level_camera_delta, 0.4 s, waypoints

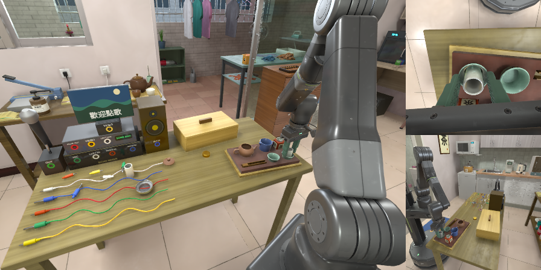R 388 515 681, 0 100 0, -90 0 -43, 43. Base. Camera 574, 1 54 84, 100 -1 0

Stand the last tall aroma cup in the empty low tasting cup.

R470460500500501500500 B500500500
